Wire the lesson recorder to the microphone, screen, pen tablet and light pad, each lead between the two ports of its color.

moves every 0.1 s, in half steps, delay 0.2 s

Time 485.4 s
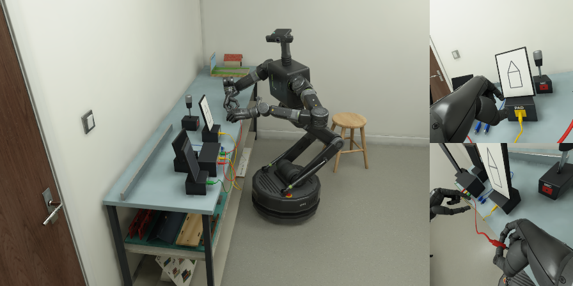C528 R524736801563553443422546457001t520535606i522556608m507546562r490544556l478542551e521740907 L513730753445575536583551521008t515470624i515436625m506457574r490460566l478461559e632711709

hold
hold
hold
hold
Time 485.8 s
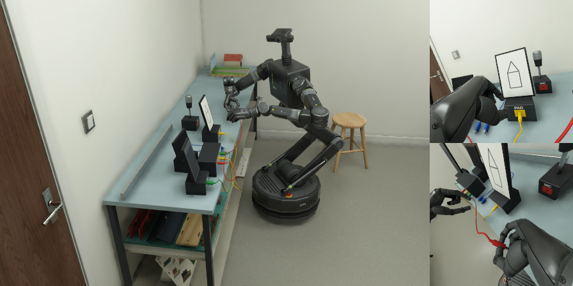C528 R524736801563553443422546457001t520535606i522556608m507546562r490544556l478542551e521740907 L514730753445575536584551521008t515470624i515436625m506457574r490460566l478461559e632711709

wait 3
Rt501510496i500489492
R501498506500500498500 L500494508500502500500t500503500i500497500
R499494514500502492500 L497484528499506496500
R499488524501504482500i502490494 L496472550498512491500
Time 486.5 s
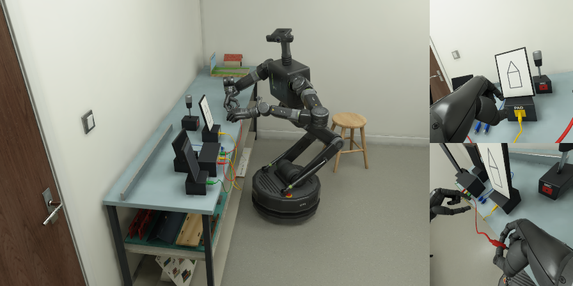C528 R524736801563553443422546457001t520534606i520556608m507546562r490544556l478542551e522740907 L513730753445575536584551521008t515470624i515436625m506457574r490460566l478461559e632711709

R502484533503504474500 L496458571498518487500
R503482539504504470500 L498452583497522483500
R502482543504504468500 L499448587498526481500
R502480543506504467500 L501450588498526481500
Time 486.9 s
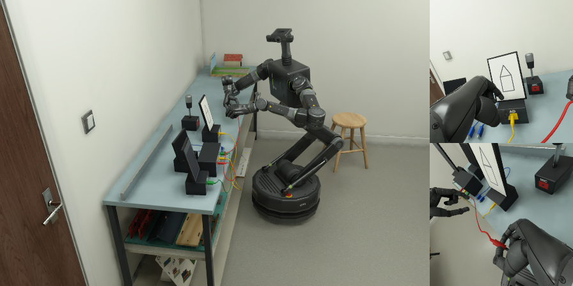C528 R524734805567547443427555459001t520534606i519556607m507546562r490544556l478542551e522740909 L513725762452578539587547514013t515473624i515433625m506456574r490460566l478461559e625711709

R502480541506504467500 L502452586498526479500
R502480541504506468500 L504456586496526479500
R502482543504506468500 L506460587496526481500
R502482543504504468500t500511495 L507464589498526481500
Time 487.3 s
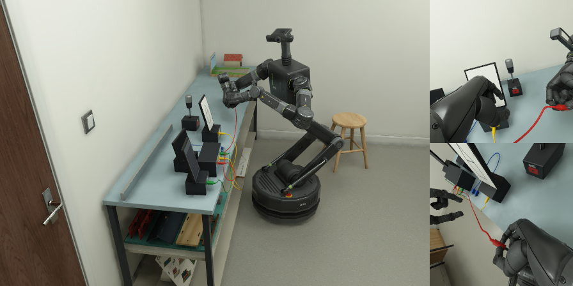C528 R525729813575533442441572464001t520534606i519556607m507546562r490544556l478542551e523739914 L513716779471584545594534497013t515473624i515433625m506456574r490460566l478461559e608710710

R502482541504504468500 L507466591498526481500
R502480541504506468500 L506472593498526481500
R502480541505506466500 L506478595496524481500
R504480542505504466500 L508482597496524481500
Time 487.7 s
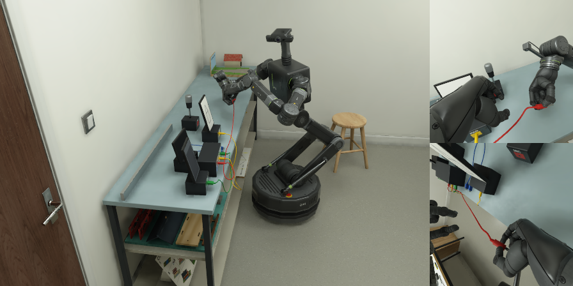C528 R525725821578517440457585469001t520534606i519556607m507546562r490544556l478542551e524739920 L515708797492588547595520478013t515473624i515433625m506456574r490460566l478461559e589707717

R504482542504504468500 L508488597496524481500
R505482538506504471500 L509496587498524481500e434478558
R504486529505504476500 L511500569499518485500
R503490517503502484500 L510502545500512492500
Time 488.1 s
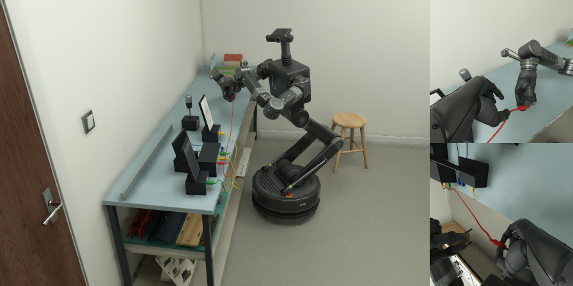C528 R525721830577501437477594473001t520534606i519556607m507546562r490544556l478542551e527738926 L516705817512589544592506461013t515473624i515433625m506456574r490460566l478461559e571702728

R503494507 L506500520
Rt499510495
hold
hold
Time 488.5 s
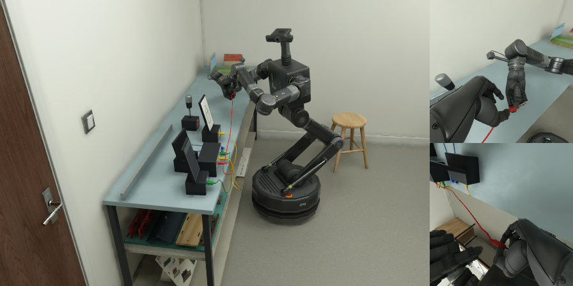C528 R525719834576493435488596476001t520534606i519556607m507546562r490544556l478542551e528738929 L518706828523588541588499452013t515473624i515433625m506456574r490460566l478461559e563700735

hold
hold
hold
R503500496 L503500494
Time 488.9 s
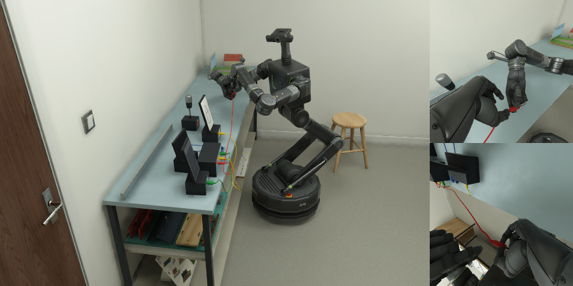C528 R525719834576493435488596476001t519534606i519556607m507546562r490544556l478542551e528738929 L518705827523588541588499452013t515473624i515433625m506456574r490460566l478461559e564700735

hold
R503498496 L503498496
hold
hold
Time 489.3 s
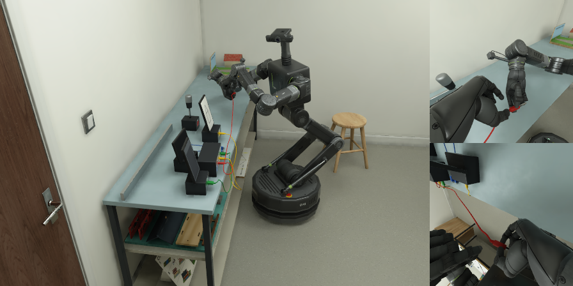C528 R525719834576493435488596476001t519534606i519556607m507546562r490544556l478542551e528738929 L518706827523588541588499452013t515473624i515433625m506456574r490460566l478461559e564700735

hold
L513524505506486501500
L522546510512476500500
L524550515510482500500
L515536517
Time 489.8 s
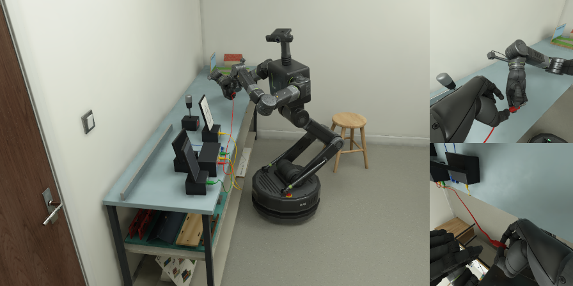C528 R525719834576493435488596476001t518534606i519556607m507546562r490544556l478542551e528738929 L519709828520587545591500458013t515473624i515433625m506456574r490460566l478461559e566703733

L509524516
L506516513
L505510507
L506508503502500500500
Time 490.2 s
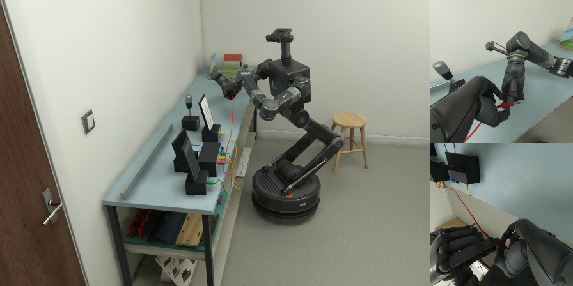C528 R525719833576493435488596476001t518534606i519556607m507546562r490544556l478542551e528738929 L521716831518586549593502463013t515473624i515433625m506456574r490460566l478461559e567707732

L504502501
hold
hold
Lt500495500i500505500
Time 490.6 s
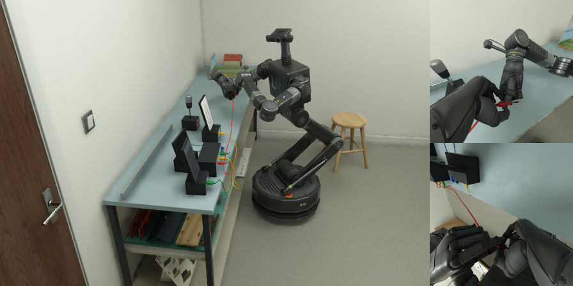C528 R525719833576493435488596476001t518534606i519556607m507546562r490544556l478542551e528738929 L522718832518585549593502463013t515473624i515433625m506456574r490460566l478461559e567708733

hold
Lt500495500i500505500
Lt500496500i501505500
Lt500496500i501505500
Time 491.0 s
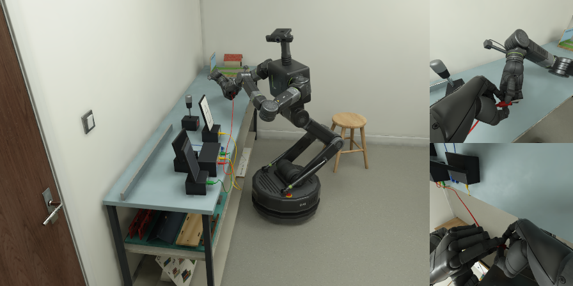C528 R525719833576493435488596476001t518534606i519556607m507546562r490544556l478542551e528738929 L522717832518585549593502463006t515468624i515438626m506456574r490460566l478461559e567708733

Li500505500
Lt499500500i500501500
Lt500490497i501511496m500500499r500500498l501500499
Lt502480492i504521491m500500497r500500497l501500497
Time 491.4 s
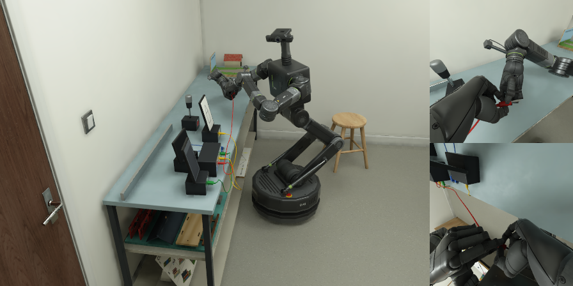C528 R525719833576493435488596476001t518534606i519556607m507546562r490544556l478542551e528738929 L522717832518585549593502463002t515466625i516441626m506456574r490460566l478461559e567708733

Lt503473488i505527487
Lm500500497r500500497l501500497
Li503527486m500500497r500500497
Lm500500497l501499498
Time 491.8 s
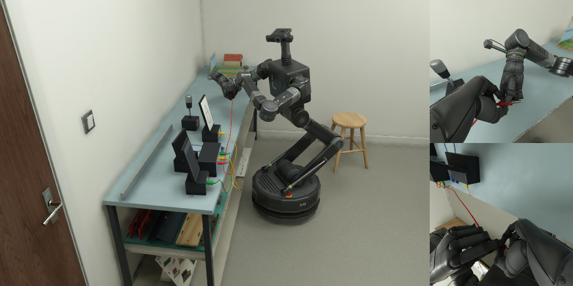C528 R525719833576493435488596476001t518534606i519556607m507546562r490544556l478542551e528738929 L522718832518585549593502463000t515463623i518442626m506456572r490460564l479461557e567708733

Lt504475489m500500497r500500497l500500498
hold
Li505527487m500500497r500499497l500500498
Rt500506497i501494496
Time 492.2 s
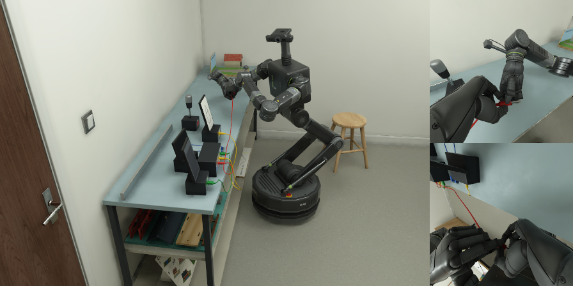C528 R525719833576493435488596476001t518534606i519556607m507546562r490544556l478542551e528738929 L522718832518585549593502463000t515464624i516443625m506456568r490460560l479461554e567708733

Rt500501500i500499500 Lm500500497r500499498l500499498
Rt500499500i500501500
Rt500498500i500501500 Lm500499498r499499498l500499499
Rt500497500i500502499
Ri500502499
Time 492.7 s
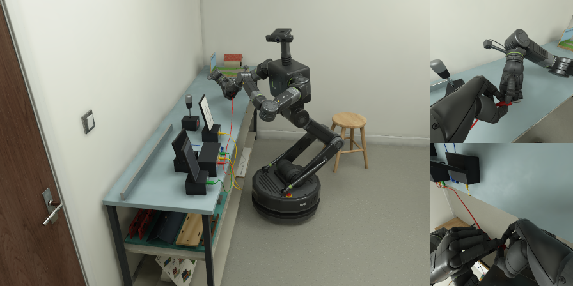C528 R525719833576493435488596476003t518533606i518558608m507546562r490544556l478542551e528738929 L522718832518585549593502463000t515464624i516443625m506456564r490459557l479460552e567708733

Rt500495501i499506500m500499504r500499502l500499501 Lm500500499r500498499l500499499
Rt499497500m500498507r500498506l501498505
Rt499500500m500499508r500499504l500498504
Rm500499507r500498506l501498504
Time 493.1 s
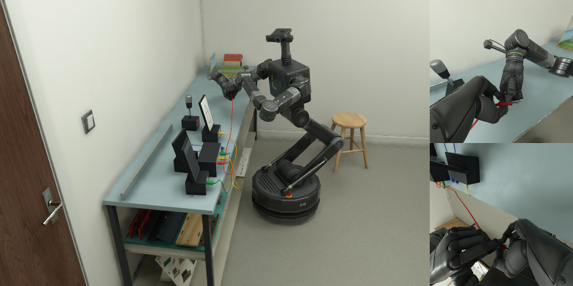C528 R525719833576493435488596476009t518529607i518562607m507545564r490543557l478541551e528738929 L522717832518585549593502463000t515464624i516443625m506455563r490457556l478459551e567708733

Rm500500505r500500503l500499504
Rr500500502
Rr500500502l500500503
Rm500500501
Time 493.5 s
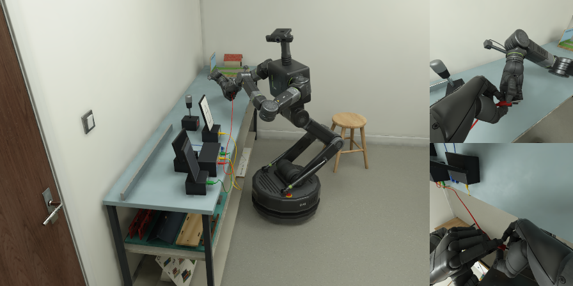C528 R525719833576493435488596476009t517530607i518564608m507544573r490541563l479539557e528738929 L522717832518585549593502463000t515464624i516443625m506455563r490457556l478458550e567708733

hold
R502498500r500499501
R495500507
R485500515
R470500527
R461500535
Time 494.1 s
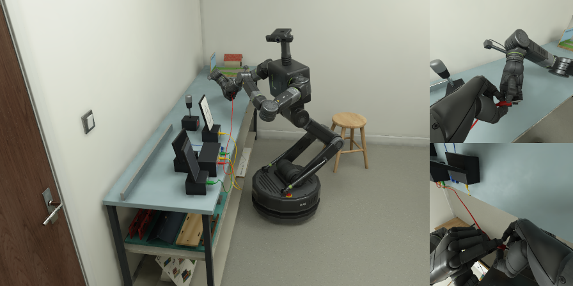C528 R525719834576493435488596476009t517530607i518564608m507544574r490540566l479539559e528738929 L522717832518585549593502463000t515464624i516443625m506455563r490457556l478458550e567708733

R470500527
R489500512
hold
hold
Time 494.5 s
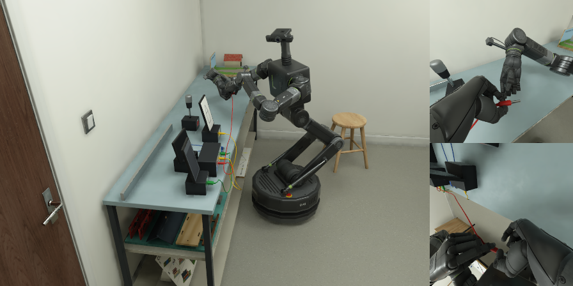C528 R518720840576493435488596476009t517530607i518564608m507544574r490540566l479539559e528736931 L522718832518585549593502463000t515464624i516443625m506455563r490457556l478458550e567708733

hold
hold
R490494498503502507500 L494498497498494498500
R478488498507506516500 L487498493497486495500
R465484499512510525500 L478498490495478493500
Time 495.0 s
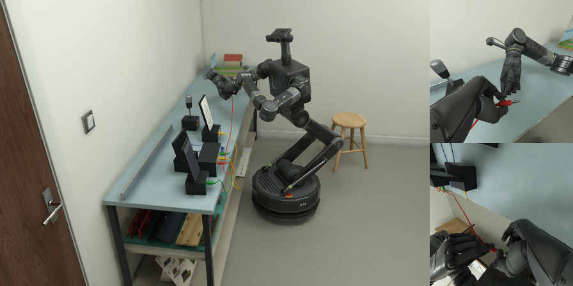C528 R517720840576495435487596477009t517530607i518564608m507544574r490540566l479539559e528736931 L521718832518585549593501464000t515464624i516443625m506455563r490457556l478458550e567708733

R457482502512514531500 L474498487494472491500
R453480503514516535500 L474498487496470491500
R453482501514516535500 L476496487496470491500
R455484501514516535500 L478498488498470491500
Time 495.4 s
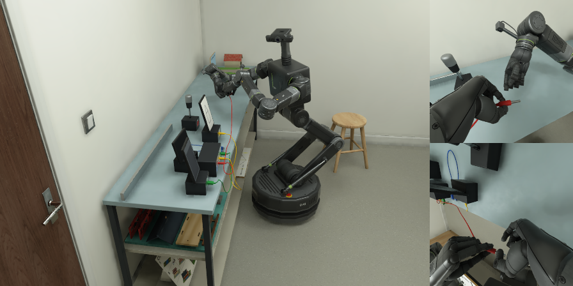C528 R509718840570512430469594485009t517530607i518564608m507544574r490540566l479539559e525731931 L517718830515586549598496479000t515464624i516443625m506455563r490457556l478458550e565706734

R457486502512516535500 L478496486500468492500
R459488502510516534500 L480498486501468494500
R460490498508516534500 L482498486501468494500
R462492497508518534500 L482500486501468494500
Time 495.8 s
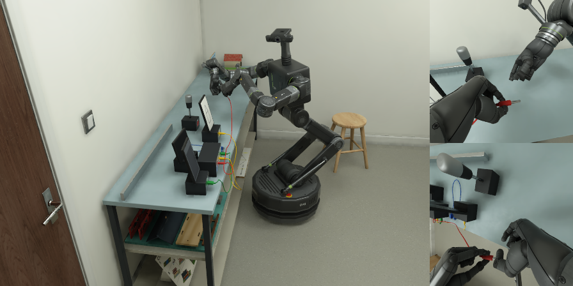C528 R498716840555536424444583499009t517530607i518564608m507544574r490540566l479539559e521723931 L511717827508585551599489503000t515464624i516443625m506455563r490457556l478458550e563702736

R464492495507518536500 L482500486503468496500e495488503
R465496493507516536500 L482502486502468498500
R465498489505514538500 L483504484504470499500
R468498486503514537500 L482506486504470499500
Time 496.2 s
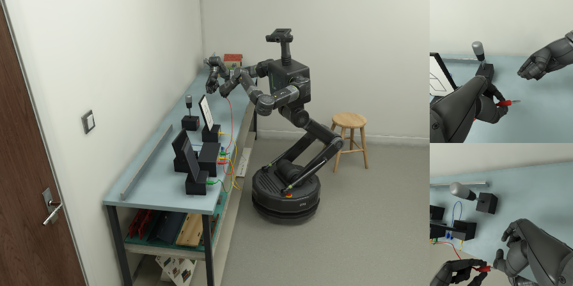C528 R489716839534551421425566510009t517530607i518564608m507544574r490540566l479539559e520721932 L506718824498584554596486525000t515464624i516443625m506455563r490457556l478458550e562700737

R470500484503514537500 L482510486504468501500
R471502480501514537500 L482514486506468503500
R474504479501512537500 L482518486506468503500
R476504475501510537500 L482522486505470505500
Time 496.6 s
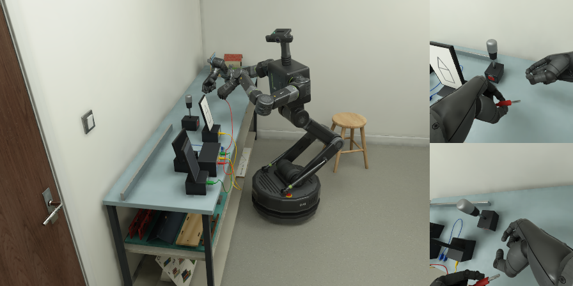C528 R482716837515558420413547518009t517530607i518564608m507544574r490540566l479539559e520721931 L502720822488583555589485543000t515464624i516443625m506455563r490457556l478458550e562701738

R476504475501510539500 L482524486503470505500
R478506475499508538500 L482528486503468507500
R479508480498506540500 L482532486503468507500
R479508484500504541500 L482536486502470509500t505475489e496520511
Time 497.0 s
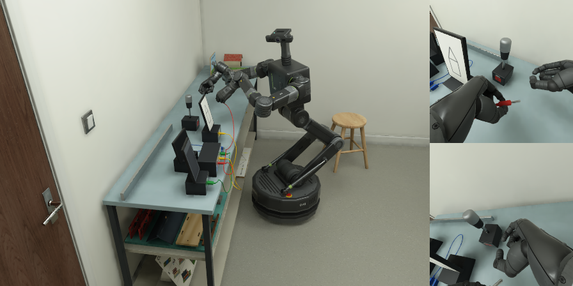C528 R475718832493559420406522524009t517530607i518564608m507544574r490540566l479539559e521724929 L497725819474580553578485561000t515464624i516443625m506455563r490457556l478458550e561704739

R478512488500502541500 L483540484502470509500e495520513
R478516496503500539500 L483542482500470510500
R477522504503498539500 L483546482500470510500
R473526511505496540500 L481548480500468510500
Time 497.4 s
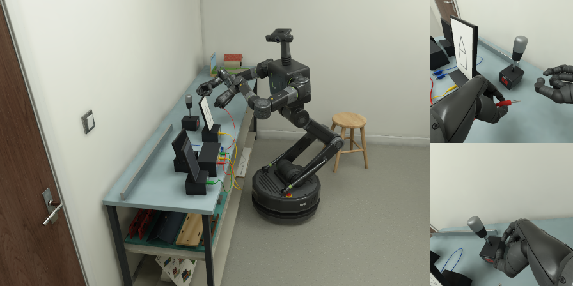C528 R470720829476555420404495526009t517530607i518564608m507544574r490540566l479539559e523730929 L493732816458578547564488576000t515464624i516443625m506455563r490457556l478458550e560709742

R472532519505494540500 L480550478500468510500
R470540527507494538500e536520535 L478550475498470512500
R469548533509492536500 L479550473496470511500
R468554539512490535500 L477546469496472511500e496522520
